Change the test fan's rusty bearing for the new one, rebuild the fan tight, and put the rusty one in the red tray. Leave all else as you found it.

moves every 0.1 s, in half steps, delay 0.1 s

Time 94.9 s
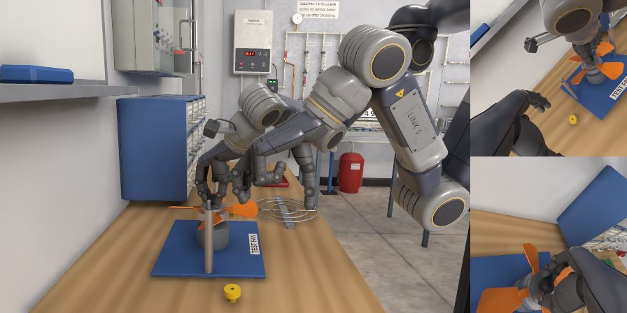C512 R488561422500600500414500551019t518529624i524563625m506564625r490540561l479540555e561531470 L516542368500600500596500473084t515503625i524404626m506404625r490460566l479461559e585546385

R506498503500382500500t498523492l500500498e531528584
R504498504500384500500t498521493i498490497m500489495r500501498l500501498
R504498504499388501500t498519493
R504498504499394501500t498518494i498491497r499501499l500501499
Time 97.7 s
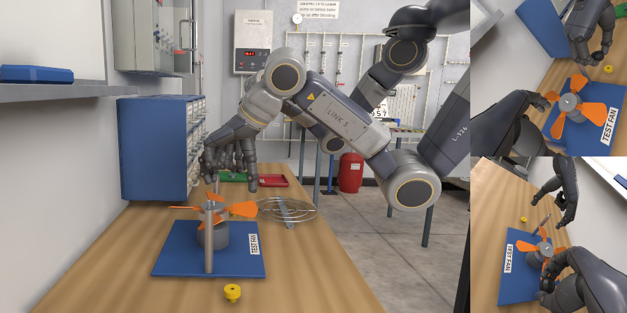C512 R506552456499600499438499421019t515529624i523562624m506565625r490543556l478542551e584541503 L495547410501600500578499438084t515503625i524404626m506404625r490460566l479461559e575538395

R496566598501562499500 L465544569501520501500
R486574591501558499500t502524491 L484548534501508501500
R481578587503558500500t502522492i499490497m499486495 L496534510
R480576583503558500500t502521493i499491497m499487495 L500514500
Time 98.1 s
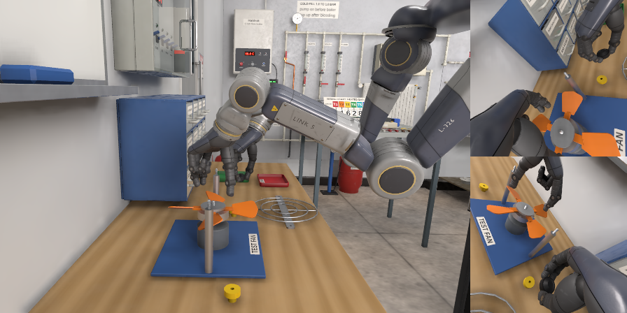C512 R504567477500600499410500457019t515529624i524562624m507565625r490543556l478542551e598547496 L489556422501600499570499429084t515503625i524404626m506404625r490460566l479461559e574537397

R483568561501544501500t501519494i499492498m499488495
R490556537501524501500t501517495i498493498
R495544520t501516495m499489496
R497534509500502500500t500514496i499494498m500490496
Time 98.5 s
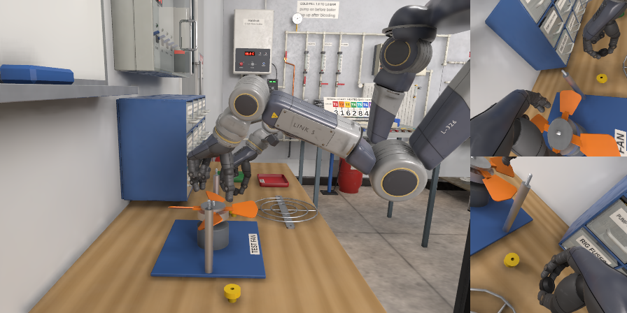C512 R501581489500600499401500483019t515529624i524562625m506565625r490543556l478542551e601549493 L488557423500600500570500429084t515503625i524404626m506404625r490460566l479461559e574537397

R500528503t500509498i500497499m500493498e503500503
R501526499e504500501
R501516499501500501500e503500500
hold
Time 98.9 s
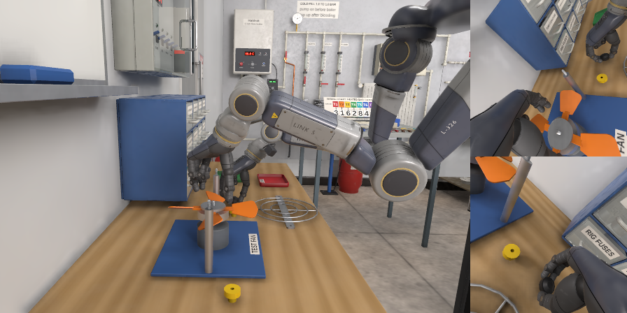C512 R500587490500600499401500484020t515528624i524562625m506565625r490543556l478542551e602549493 L488557422500600500570500429084t515503625i524404626m506404625r490460566l479461559e574537397

R501500499
hold
Rt500509498i499498500m500494498
R501500499500498500500t500504499i500499500m500498499 L503518500
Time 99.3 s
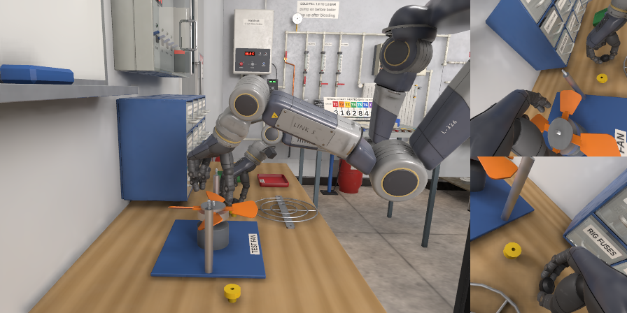C512 R500587490499600500401499484020t515528624i524562625m506565625r490543556l478542551e602549493 L489557422500600500570500429084t515503625i524404626m506404625r490460566l479461559e574537397

R501500499500496500500t500499500i500501500m500501500 L503544500
Rt500498500i500502500m500502500 L504554498
Rt500497500i500503500m500503500 L504550498t500498500i500502500m500502500
Rt500495500i500504500m500504500 L503534500t500490500i500510500m500511500
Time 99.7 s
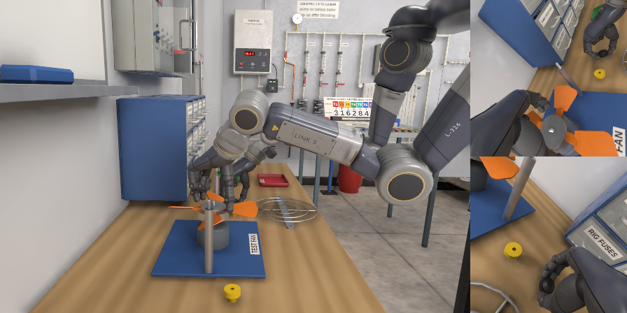C512 R500587490500600500402500482024t515527624i524564625m506567625r490543556l478542551e602549493 L489566422500600500570500429084t515503625i524404626m506404625r490460566l479461559e578540395

Rt500490500i500510500m500509500r500499504l500500502 L501516499t500489500i500511500m500512500
Rt500489500m500510500l500499503 L501504499t500490500i500511500m500512500
R503498500t500490500m500509500r500498507l501497504 Lt500502500i500504500m500501500
R501482499i500503500l501498505 Lt500497500i500501500m500502500
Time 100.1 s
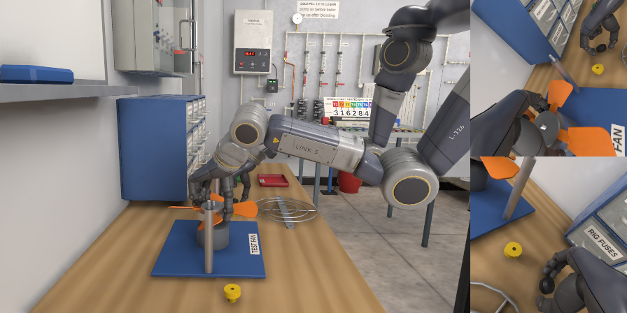C512 R500587490500600500402500482042t515518624i524573625m506576625r490542559l478541553e602549493 L489570423500600500570500429065t515494625i524415626m506414626r490460566l479461559e578540394

R501460499t500499500r500500504l500500503 Lt500485500i499505500m500507499r500499498l500500498
R501450499t500503500m500498500r500500502l500500503 Lt501473498i499510500m500512498r500500497
R501454499t500504500m500497500r500500502 Lt501470496i499513499m500514497r500500497l501500497
R501472499m500497500 Lt502470496i499514499m500515497r500500497
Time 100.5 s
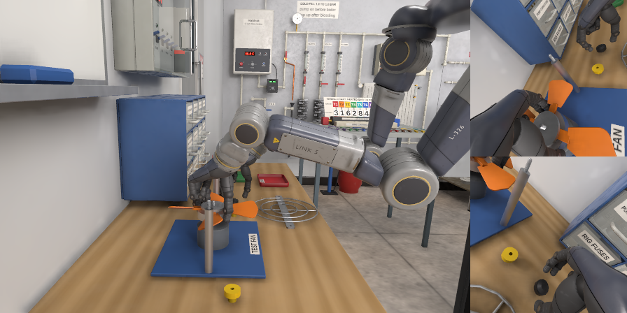C512 R500580490499600500402499482046t515516624i524575625m506578625r490541564l478539558e600548494 L489570423500600500570500429063t515493625i524415626m506414625r490460563l478461558e578540394

Rr500500501l500500501 Lm500516497r500500497l501499498
Lr500500497l501499498
R501498499t500501500 Lr500500497l500500498
Ll500500498
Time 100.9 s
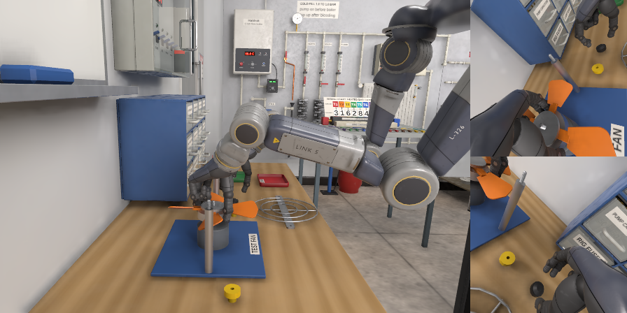C512 R500577490500600500402500482043t515518624i524575625m506576625r490541565l478539559e600548495 L489570422500600500570500429063t516492625i524415626m506414625r490460560l479460554e578540394

Lr500499497l500500498
hold
R501498499
Lt501471495r499499499l500499499
hold
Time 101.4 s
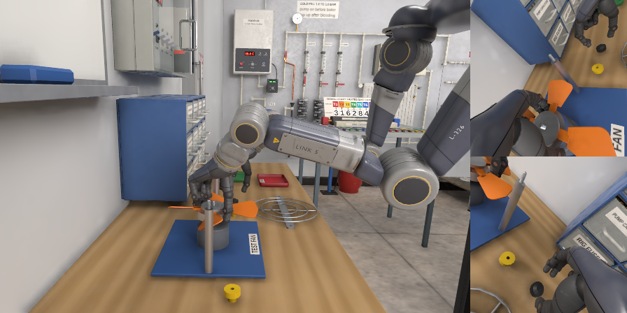C512 R500577490500600500402500482042t515518624i524575625m506576625r490541565l478539559e600548495 L489570423500600500570500429063t516492624i524415626m506414625r490458557l478459552e578540394

hold
Lr500498499l500499499
L501496499
L501492499
L501484499
L501474499
R503498497 L501464499
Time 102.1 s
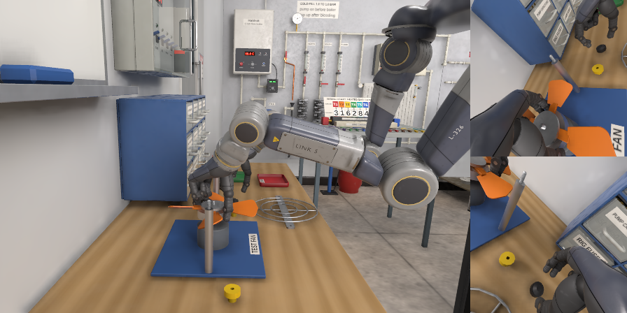C512 R500577490500600500402500482042t515518624i524575625m506576625r490541566l478539559e600548495 L489568422500600500570500429063t516492624i524415626m506414625r490457556l478458551e578540394

L501450499
L503438500
L503432500
L501428499e475476518
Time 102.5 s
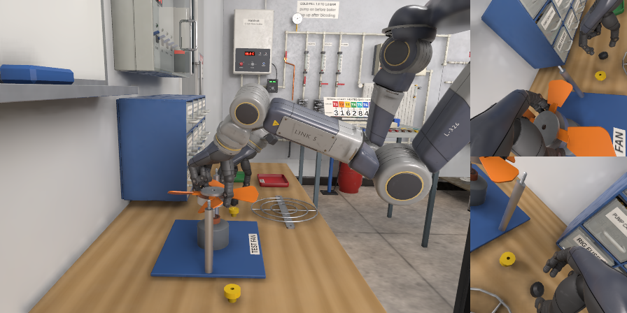C512 R500577490500600500402500482042t515518624i524575625m506576625r490541566l478539559e600548495 L489557423500600500570500429063t516492624i524415626m506414625r490457556l478458551e574537396

L501424496e472472521
R503492491500494500500 L508424486
R509480473500480500500 L514430459
R515462446500464500500 L523444431
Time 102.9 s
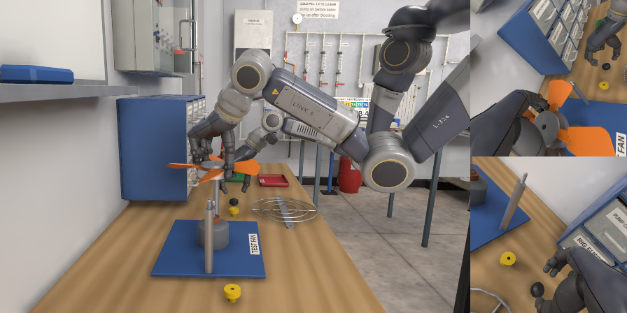C512 R501576489500600500402500478042t515518624i524575625m506576625r490541566l478539559e599548495 L490542420500600500570500429063t516492624i524415626m506414625r490457556l478458551e569532398

R522446422500448500500 L530470413
R524438405501436501500 L533494404
R520438398501428501500e443470537 L534504403
R511442392500424500500 L534504403
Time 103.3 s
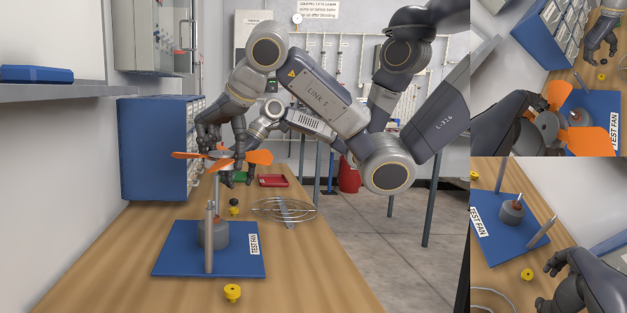C512 R505565471499600500419499441042t515518624i524575625m506576625r490541566l478539559e592545501 L496537402500600500571500429063t516492624i524415626m506414625r490457556l478458551e569535392

R497450387499424499500 L534504403
R480460385499424499500 L532504401e495506470
R463474388500428500500 L532504401
R452486394500432500500 L533504407
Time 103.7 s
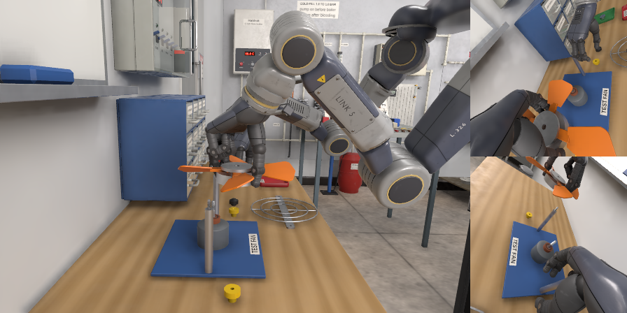C512 R502556447500600501464500407042t515518624i524575625m506576625r490541566l478539559e569532502 L503538380500600500571500429063t516492624i524415626m506414625r490457556l478458551e569537385

R449494405499436499500 L530502416e501514438
R451498415497440500500 L526504426e514522412
R460504432499456501500 L522510441e519518427
R472512448499472501500 L519516457
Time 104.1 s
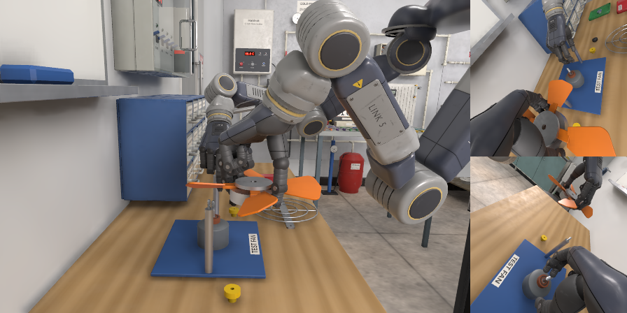C512 R492555427500600500510500401042t515518624i524575625m506576625r490541566l478539559e550516488 L509540363500600500570500429063t516492624i524415626m506414625r490457556l478458551e571541370

R485512475499486501500 L511510477
R496504493
hold
hold
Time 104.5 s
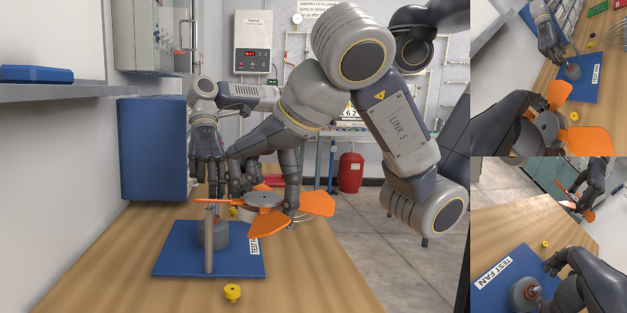C512 R489557422500600500519500402042t515518624i524575625m506576625r490541566l478539559e547513482 L510542358500600500570500429063t516492624i524415626m506414625r490457556l478458551e572541369

hold
hold
R503500503
hold
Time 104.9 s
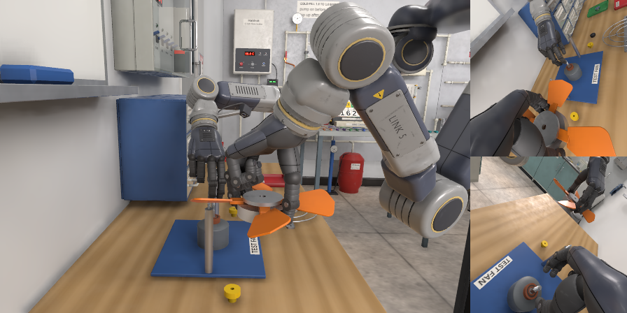C512 R489557422500600500519500402042t515518624i524575625m506576625r490541566l478539559e547513483 L510542358500600500570500429063t516492624i524415626m506414625r490457556l478458551e572541369

R502498504 Lt500471496
R503498503
hold
hold
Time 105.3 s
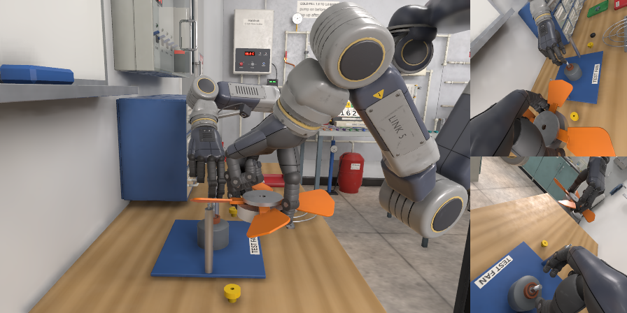C512 R489557422500600500519500402042t515518624i524575625m506576625r490541566l478539559e547513483 L510542359500600500570500429063t515492624i524415626m506414625r490457556l478458551e572541369

R501530501
R501560501
R503570503
R503560503t500503500i500496500m500496500
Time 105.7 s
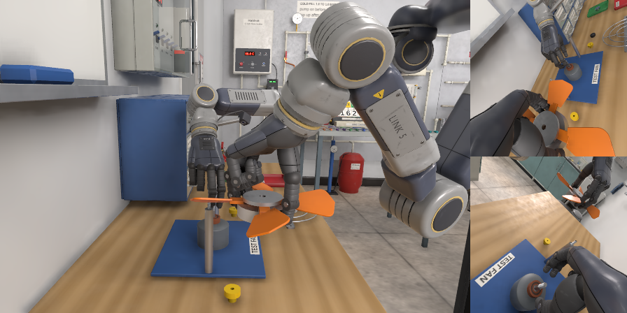C512 R488565423500600500519500402042t515518624i524575625m506576625r490541566l478539559e548516481 L510542359500600500570500429063t515492624i524415626m506414625r490457556l478458551e572541369

R503536503t500511500i500488500m500488500
R501514501t500511500m500488500
R501504501t500511500m500490500
Rt500498500i499493500m500502500
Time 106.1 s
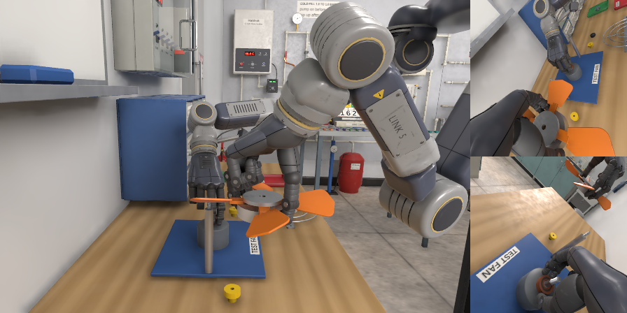C512 R488572422500600499519499402027t515526625i525568626m506567626r490541566l478539559e549517479 L510542358500600500570500429063t515492624i524415626m506414625r490457556l478458551e572541369

Rt500507498i499496499m500496498
Rt502522493i498490497m500489496r500500498l501500498
Rt504535486i497483494m499481492r500500497
R502504504501504501500t505538483i497481493m499481491l501501497
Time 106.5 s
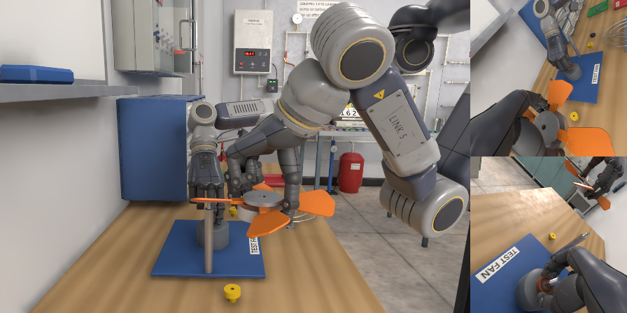C512 R488572422500600499519499402023t515527624i524566626m506566625r490541564l479539558e549517479 L510542358500600500570500429063t515492624i524415626m506414625r490457556l478458551e572541369

R503500503501514501500i497480493m499480491r500500497
R504496504503532500500r500500497l501500498
R504496504501562499500l500500498
R504494501500588500500r500500497l500500498
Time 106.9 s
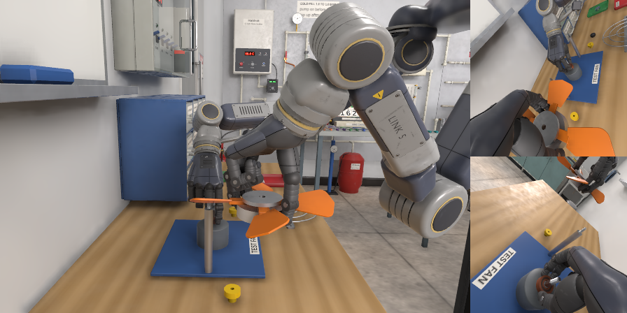C512 R488572423500600500494500400022t515529624i525565625m505566625r490541561l479540555e554523485 L510542358500600500570500429063t515492624i524415626m506414625r490457556l478458551e572541369

R504494501500600503500e569566523 Lt502471496
R504492501500602503500t505536484r500501497l500501498
R504492501500600500500
R503492500500600500500
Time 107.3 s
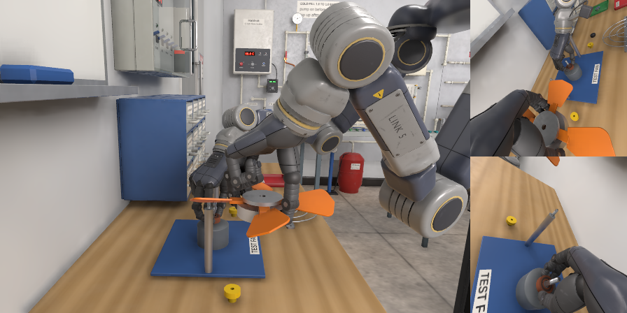C512 R489571423500600500428500431022t514529624i525565626m505566626r490541558l479541552e567536487 L510542358500600500570500429063t515492624i524415626m506414625r490457556l478458551e572541369

R503492500500602500500r499501499l500501499
R503490500501604501500
R503490500501608501500
R503490500501612501500r500501499l500500499
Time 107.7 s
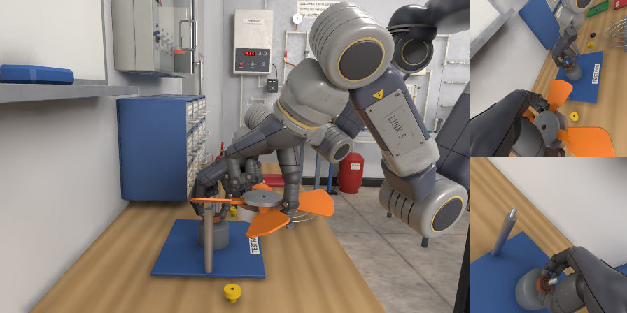C512 R489571422501600499400501501022t515529624i525565626m505566626r490542557l478542552e569538478 L510542359500600500570500429063t515492624i524415626m506414625r490457556l478458551e572541369

R503490500501614501500
R501490499501616501500e448448410
R501490499501612501500
R500490500500598500500
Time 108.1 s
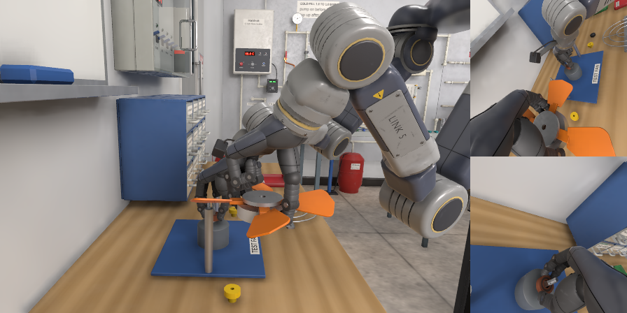C512 R489570422500600500435500576022t515529624i525565626m505566625r490543556l478542551e560529459 L510542358500600500570500429063t515492624i524415626m506414625r490457556l478458551e572541369

R501490501500586500500
R503492500500570500500
R504494501500540500500
R504496501
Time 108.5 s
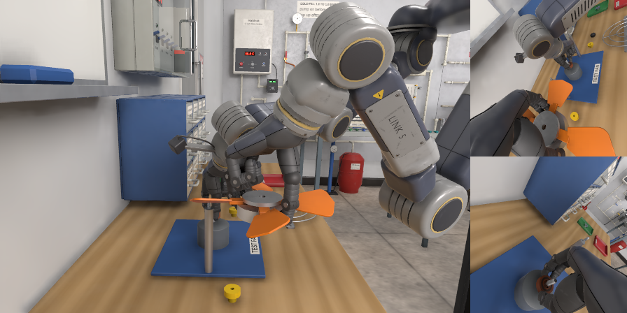C512 R488569422500600500479500598022t514529624i525565626m505566626r490543556l478542551e555516446 L510542358500600500570500429063t515492624i524415626m506414625r490457556l478458551e572541369

R504496501
hold
Rt503524491i497486495m501486494
R504498501500496500500t500506499i499497499m500496499
R503498500500494500500t500499500i500501500m500501500
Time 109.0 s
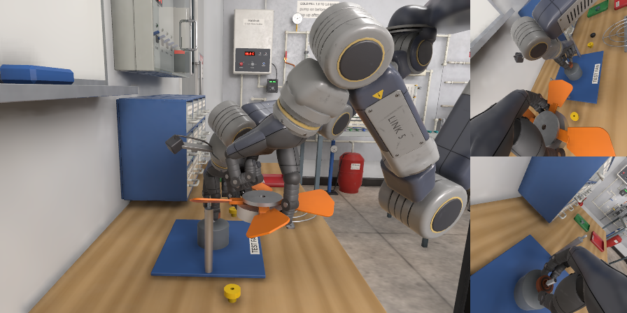C512 R489569422500600500479500598023t515529624i525566626m505566626r490543556l478542551e555516445 L510542359500600500570500429063t515492624i524415626m506414625r490457556l478458551e572541369

Rt500498500i500502500m499502500
R503500503t500497500i500502500m499503500
R503502503499502501500t500495500i500504500m500504500r500500501l500500501
R502504504t500504500i498497499m502498499r500497510l501497509
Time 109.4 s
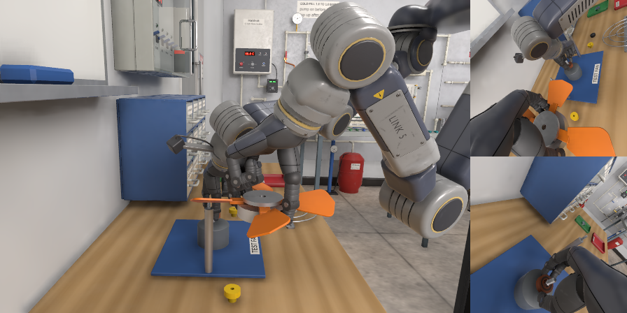C512 R489569422500600500477500597029t515526624i526569626m504570626r490543556l478542551e555516446 L510542358500600500570500429063t515492624i524415626m506414625r490457556l478458551e572541369

R502504504500502500500t500504500i498497499m502498499
R503504503i499498499m501498499
Rt501501500i499498500m500498500
Rt502513497i499493499m500493498r500501499l500501499
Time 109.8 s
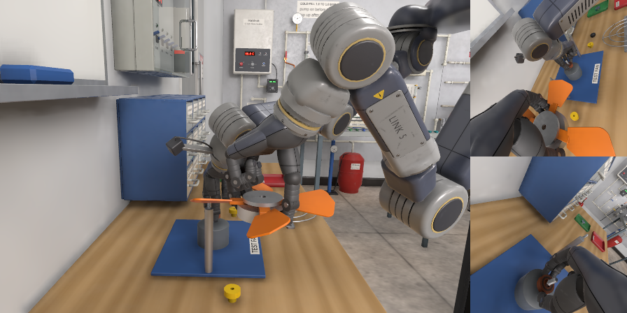C512 R489570422500600500479500598027t515527624i524569625m506569625r490540566l479538560e555516445 L510542358500600500570500429063t515492624i524415626m506414625r490457556l478458551e572541369

R503500503t503524492i498487497m500487496r500500497l501500497
R503500503499496499500t503529489i498484495m499485494r500500497l501500497
R503494503500484500500r500500497l501501497
R503490503500464500500t503529489i498484495m500485494r500500497l501501497
R502490504500438500500r500500497
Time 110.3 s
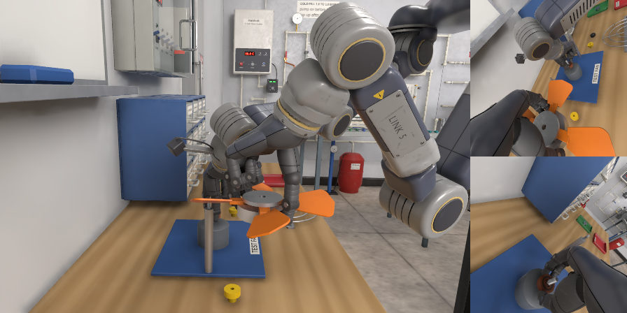C512 R489570422500600500471500596023t516529624i524567625m505567625r490540562l479539556e557521449 L510542358500600500570500429063t515492624i524415626m506414625r490457556l478458551e572541369

R502488504499418501500r500500497l500500498
R503488503499404501500e529558588
R501488501499392501500t500530488m499487495r500501497l500500498e532550594
R501486501499386501500e537542589
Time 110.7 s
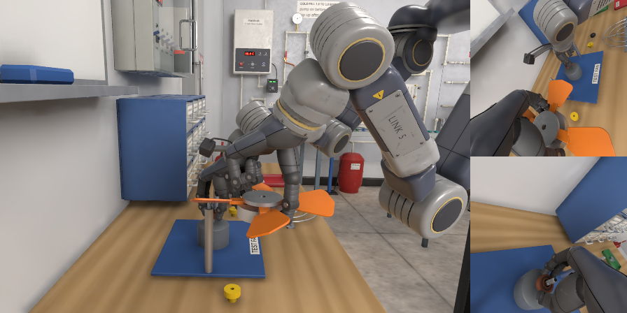C512 R489570422501600500420500559023t518529624i525567625m506566625r490540559l479540553e564534467 L510542358500600500570500429063t515492624i524415626m506414625r490457556l478458551e572541369

R501486501499386501500e535530580
R501484501500388503500t499529488r500501499l500501499
R501484501500392503500
R501484501499394501500
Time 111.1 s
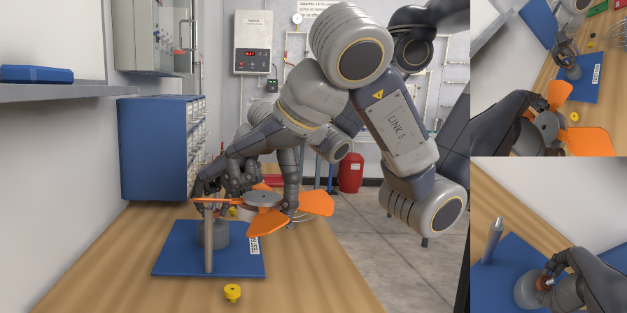C512 R489569423500600501402501480022t517529624i525567625m505567625r490541557l479540552e570538482 L510542359500600500570500429063t515492624i524415626m506414625r490457556l478458551e572541369

R501484501497396500500t499528488r499501499l500501499
R500482500497396500500
R500482500497396500500
R500482500497396500500
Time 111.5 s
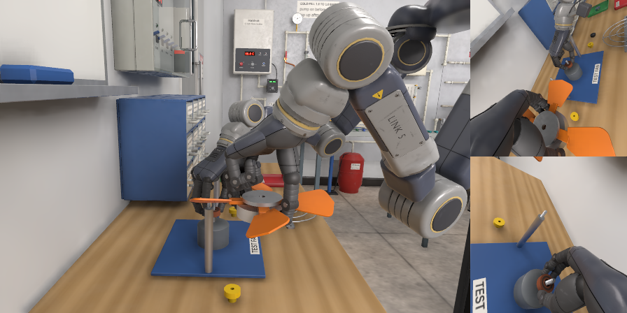C512 R489568423500600501444501417022t516530624i525567625m505567626r490542556l478542551e563532488 L510542359500600500570500429063t515492624i524415626m506414625r490457556l478458551e572541369

R500482500497396500500
R501480499499402499500
R503480497497434500500t499527489m500485493r500501500
R503482497496472499500 Lt503471496i498514498
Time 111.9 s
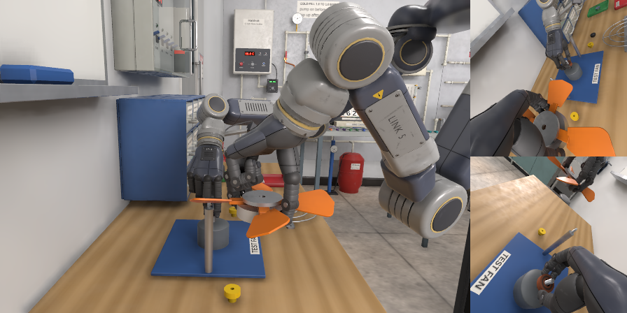C512 R488567423499600501512501401022t516530624i525567625m505567626r490542556l478542551e550518481 L510542358500600500570500429063t515492624i524415626m506414625r490457556l478458551e572541369

hold
hold
R504492498500502500500t500524491i497486496m501487494
R503498500500504500500t500510497i499494499m501494498
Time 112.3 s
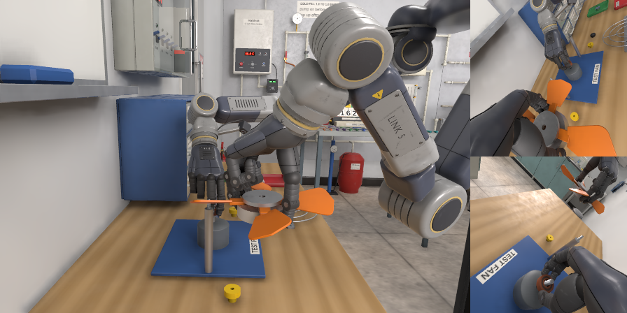C512 R488567423500600500518500402022t515530624i525567625m505567626r490543556l478542551e550518481 L510542359500600500570500429063t517493624i523416625m506415625r490457556l478458551e572541369

R503498500t501500500i500501500m500501500 Lt500470496i499514499
Rt500499500i500502500m499502500
R503502500500498500500t500498500i500503500m499503500
R504506501500496500500t500506499i498496499m501496498r500497510l501498509
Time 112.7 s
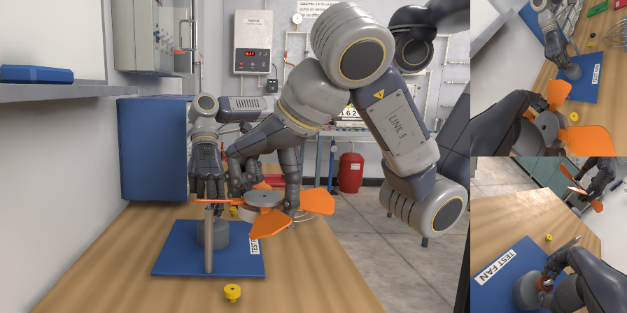C512 R488567423500600500517500401027t515527624i525569626m505569626r490543556l478542551e550518480 L510542359500600500570500429063t516493624i524416625m506415625r490457556l478458551e572541369

R504508501t501518496i497490498m501490497r500498508l501498507
R504506501t503528491i497484496m500485495r500499503l500499503
Rt504532488i498484495m500485494r500500497l500500498
R503506503r500500497
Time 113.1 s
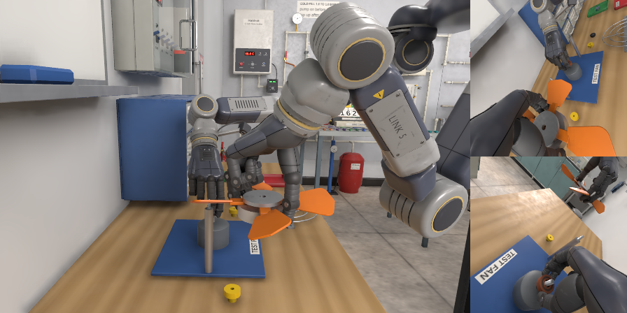C512 R488568423500600499518500402023t515528624i524566625m505566625r490541562l478540556e549517480 L510542359500600500570500429063t516493624i524416625m506415625r490457556l478458551e572541369

Rm500487495r500500497l501501498
Rr500501497l501501498
R504500501501512499500l501501498
R504496501501532499500
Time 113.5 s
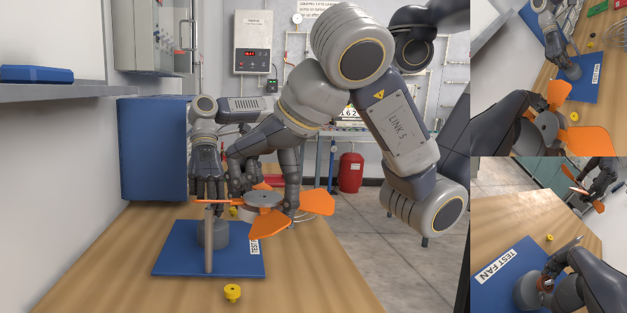C512 R488568423500600500517500402023t515528624i525566625m506566625r490541559l479540554e550518481 L510542359500600500570500429063t516493624i524416625m506415625r490457556l478458551e572541369

R506496503500564500500r500501498l500501498
R506494503501594501500e559562545
R504492501500606500500t505529489i497487496 L504496501t499470496
R503492500499606501500t506524492i497489497m500488495r500501499l500501499
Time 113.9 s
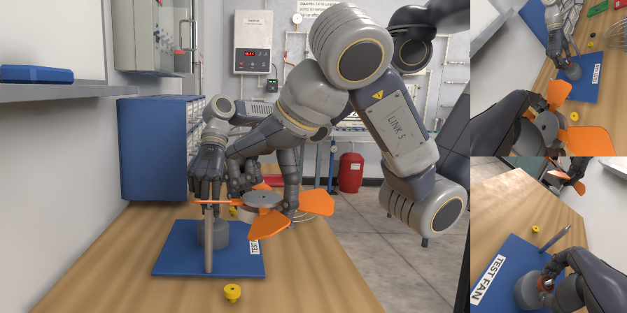C512 R489567423500600501465501406022t512529624i525566625m506567626r490542557l479541551e561530488 L510542358500600500570500429063t516493624i524416625m506415625r490457556l478458551e572541369

R503490500499604501500t508527490i497487496m500486494
R503490500499604501500t508530488i497485495m499484493
R503488500500606500500
R503488500500608500500t508530488
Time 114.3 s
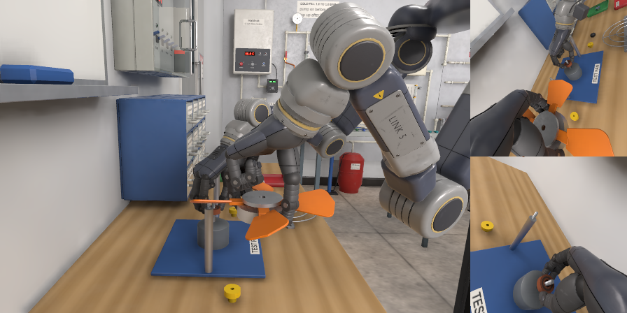C512 R489567423500600500409500458023t513530624i525567625m506568626r490543556l478542551e569537483 L510542358500600500570500429063t514493624i524416625m506415625r490457556l478458551e572541369

R501486501501610501500i497484495 Lt503470496
R501486501501614501500
R500486500501616501500e452456417
R500484500501616501500e448442410
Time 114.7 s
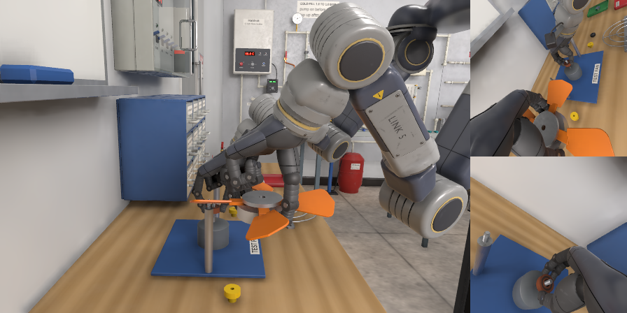C512 R489566422501600499408501538023t515530624i524567626m505567625r490543556l478542551e563533468 L510542358500600500570500429063t515493624i524416625m506415625r490457556l478458551e572541369

R500484500501610501500
R501484501501598501500
R501486501500588500500t503530488m501487495
R504496501500560500500
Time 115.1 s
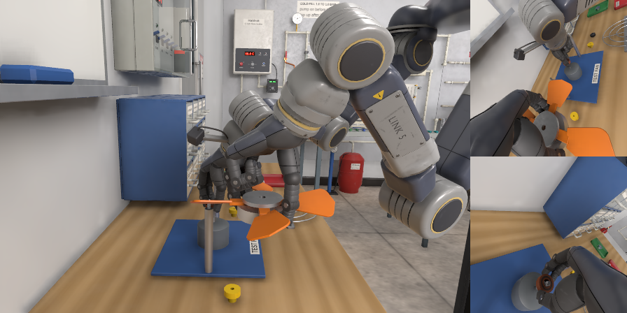C512 R489564422500600500461500592022t518529624i524567626m505565625r490543556l478542551e555519449 L510542358500600500570500429063t515493624i524416625m506415625r490457556l478458551e572541369

R504500501500524500500
hold
Rt501530488
hold
